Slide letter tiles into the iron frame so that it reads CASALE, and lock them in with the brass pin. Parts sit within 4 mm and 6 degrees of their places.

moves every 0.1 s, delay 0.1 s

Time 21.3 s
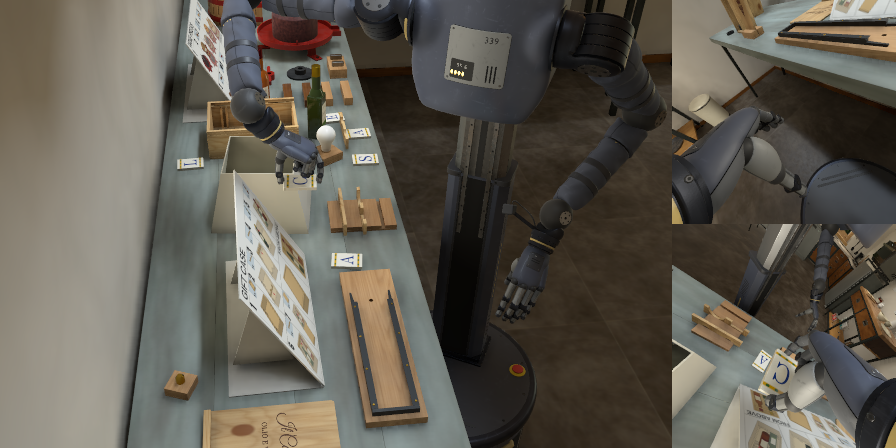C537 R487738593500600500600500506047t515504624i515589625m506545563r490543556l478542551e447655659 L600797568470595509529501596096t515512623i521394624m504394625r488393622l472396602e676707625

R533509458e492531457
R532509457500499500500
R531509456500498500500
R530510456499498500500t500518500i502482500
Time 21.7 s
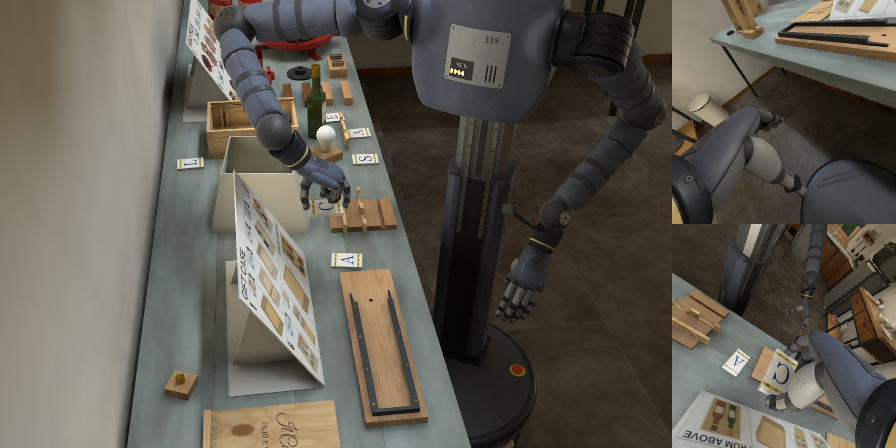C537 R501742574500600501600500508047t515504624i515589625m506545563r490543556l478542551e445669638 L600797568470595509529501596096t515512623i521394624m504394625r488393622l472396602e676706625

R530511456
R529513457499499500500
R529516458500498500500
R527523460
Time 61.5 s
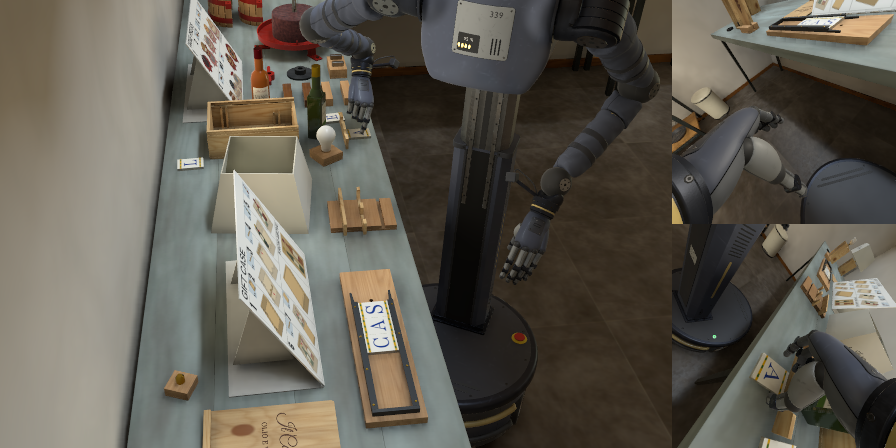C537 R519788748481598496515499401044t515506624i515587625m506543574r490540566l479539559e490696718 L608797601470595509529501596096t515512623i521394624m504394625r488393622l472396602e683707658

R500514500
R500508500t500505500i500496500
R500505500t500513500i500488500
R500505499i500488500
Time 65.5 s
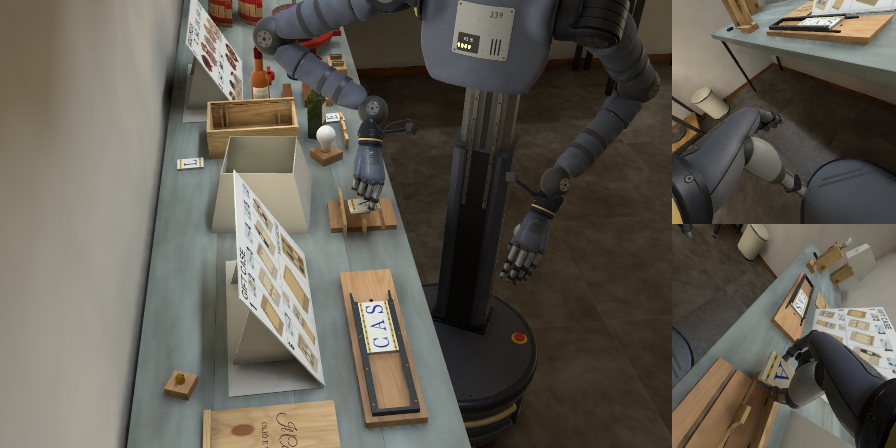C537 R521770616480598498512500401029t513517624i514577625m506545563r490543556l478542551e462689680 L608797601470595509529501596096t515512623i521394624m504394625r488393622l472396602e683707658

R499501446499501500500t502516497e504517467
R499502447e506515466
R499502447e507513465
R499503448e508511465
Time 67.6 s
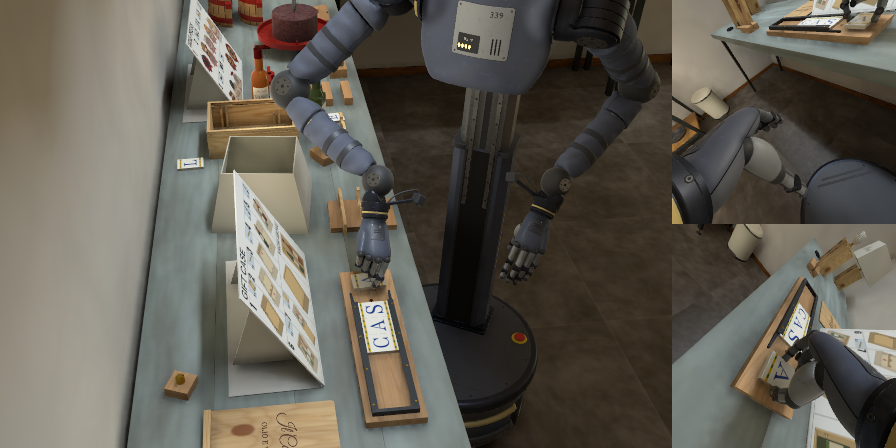C537 R522786571480598497513499401029t514517624i514577625m506545563r490543556l478542551e475706648 L608797601470595509529501596096t515512623i521394624m504394625r488393622l472396602e683707658

R500503500t501512498i501488498
R500501500t501504500i501496500
R499499500t501499500i500501500
Rt501498500i500502500
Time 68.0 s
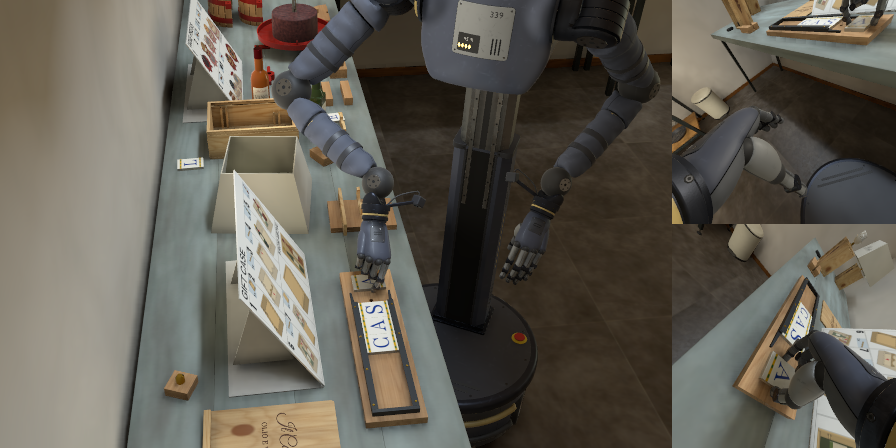C537 R522787571480598497513499401031t513516624i515578625m506545563r490543556l478542551e475706648 L608797601470595509529501596096t515512623i521394624m504394625r488393622l472396602e683707658

Rt500497500i500503500
Rt500496500i500504500
Rt500493500i500506500m500499505r500498504l501498503
Rt501495500i500504500m500498507l500499503
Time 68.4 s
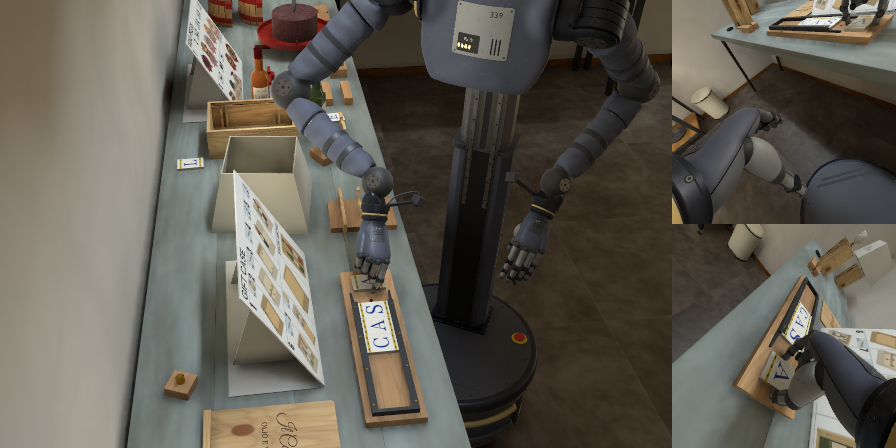C537 R522786571480598497513499401037t513511624i514583625m506545564r490543556l478542552e475706648 L608797601470595509529501596096t515512623i521394624m504394625r488393622l472396602e683707658

Rm500498508r500498507l500499504
Rm500500506r500500504
R499499500498500500500t501500500m500501504r500500504l501498504
R499499500495500499500
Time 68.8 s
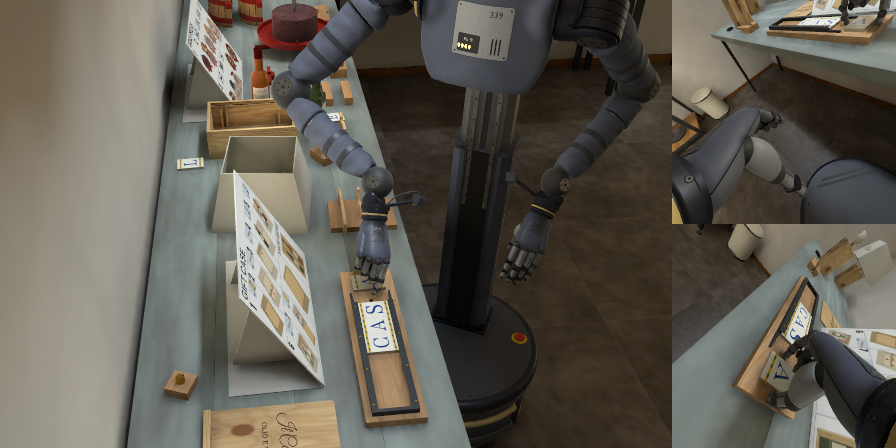C537 R522786571480598495513498401041t515508624i514585625m506544573r490541563l478540556e475706649 L608797601470595509529501596096t515512623i521394624m504394625r488393622l472396602e683707658

R498499500492500499500m500500502r500500502l501499503e499501509
R498499499491500499500r500500502
R498499494492500499500
R498500488493500499500r500499501
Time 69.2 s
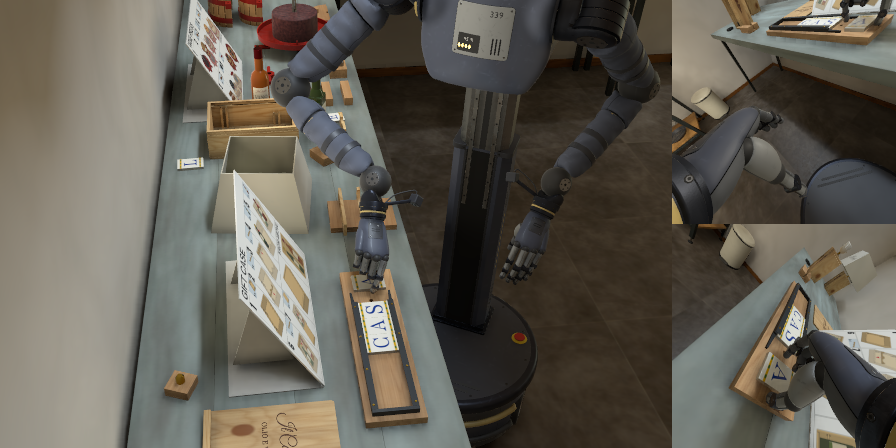C537 R522785571482597485513488402043t515506624i514585625m506544574r490541565l479539559e474707653 L608797601470595509529501596096t515512623i521394624m504394625r488393622l472396602e683707658

R500501481495500499500t500504500
R501502475t500508500
R502502470t501511501
R503502470t502513501
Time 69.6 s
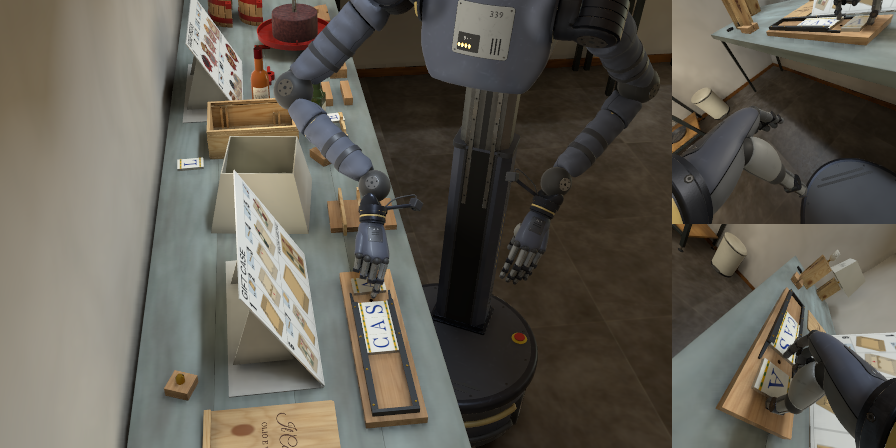C537 R522785561483597481513483402048t513502624i514585625m506544574r490540566l479539559e477709648 L608797601470595509529501596096t515512623i521394624m504394625r488393622l472396602e683707658

R503502471t503514501
R503502472t503514500
R502502475t504516500e509501481
R502502480t504515500
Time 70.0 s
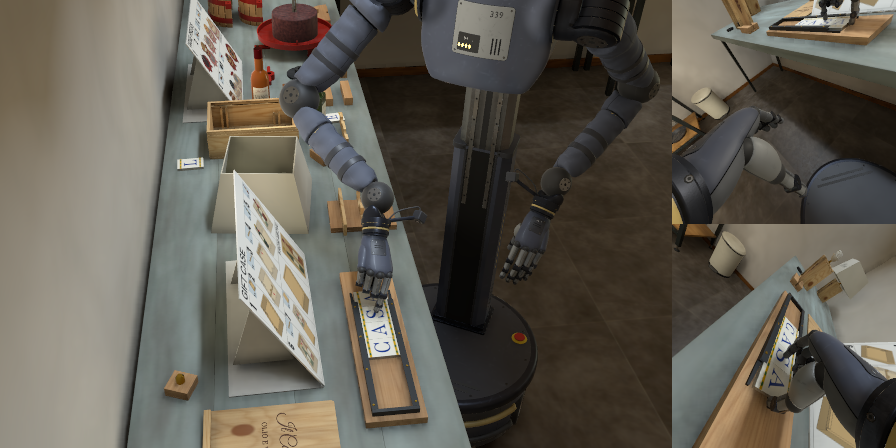C537 R523785550482597481513483402043t513506624i514585625m506544574r490540566l479539559e481709639 L608797601470595509529501596096t515512623i521394624m504394625r488393622l472396602e683707658

R501502486t504514500
R501502492t504513500
hold
Rt503509500
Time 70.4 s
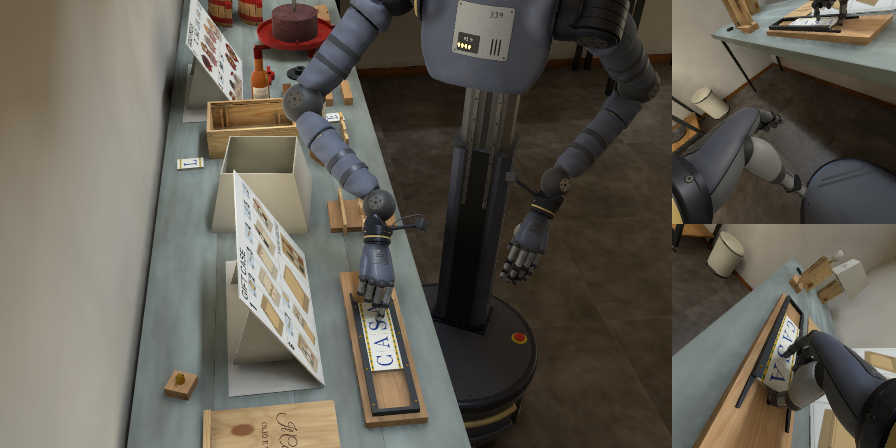C537 R524785547483597481513483402038t515511624i514585625m506544574r490540566l479539559e482709637 L608797601470595509529501596096t515512623i521394624m504394625r488393622l472396602e683707658

Rt503508500
hold
R500499498
R500489498t503507499
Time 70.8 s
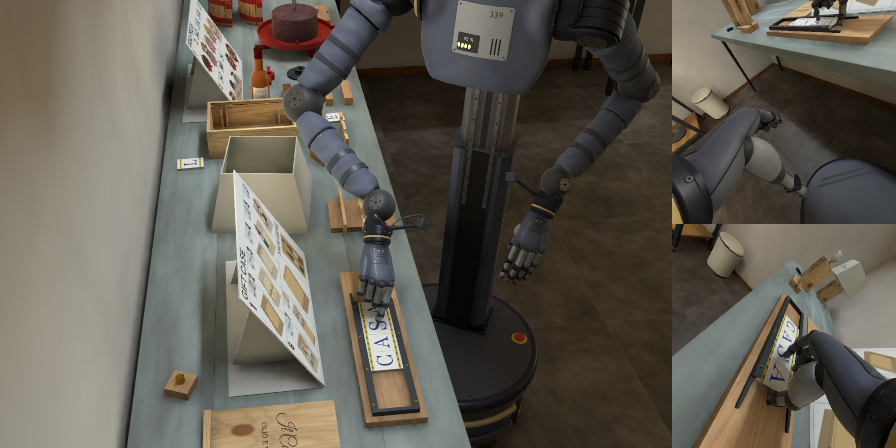C537 R524785547483597481513483402038t515511625i514585625m506544574r490540566l479539559e482709637 L608797601470595509529501596096t515512623i521394624m504394625r488393622l472396602e683707658

R500476498500500500500t503504500i501503500
R497463502502500500500t501490501i501511500
R493455508504500500500t498479501i500515500e477475499
R487453515504500500500t497481500i500511500e473471504
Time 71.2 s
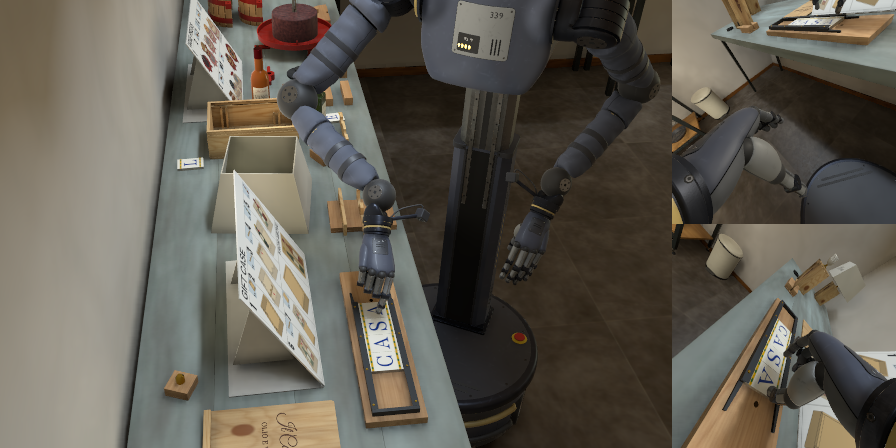C537 R523773548483597482513484402044t518509625i515592626m506544574r490540566l479539559e475702637 L608797601470595509529501596096t515512623i521394624m504394625r488393622l472396602e683707658

R482457521505501500500
R477463527505501500500
R473467530504501500500
R470472534503502499500
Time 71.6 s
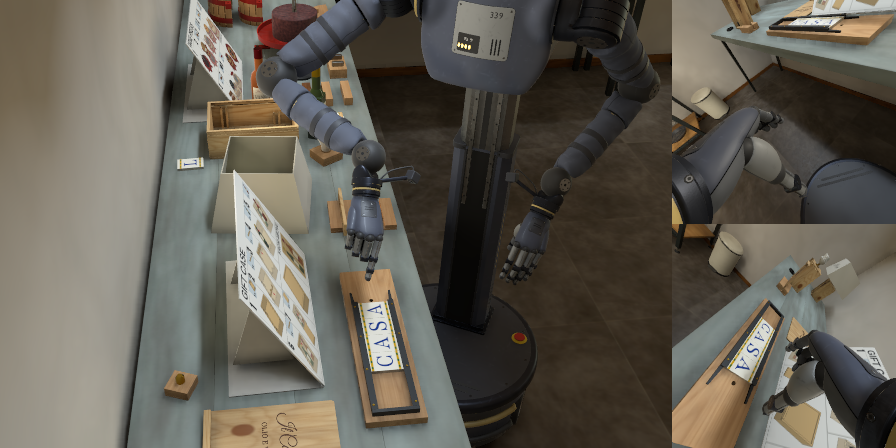C537 R514755558482598489512491401063t515494625i515600626m506544574r490540566l479539559e463690646 L608797601470595509529501596096t515512623i521394624m504394625r488393622l472396602e684707658

R469476535503502499500
R468480537503502499500e481467539
R467482537503502499500
R466485538
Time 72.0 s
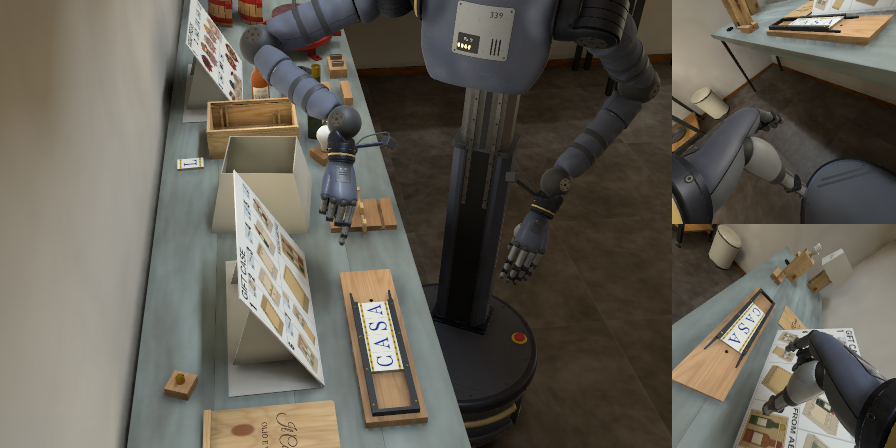C537 R500745574483598493508495400063t515494625i515600626m506544574r490540566l479539559e454676664 L608797601470595509529501596096t515512623i521394624m504394625r488393622l472396602e684707658

R466486538502502499500
R466488539502503499500
R466488538502503499500
R466489538502503499500
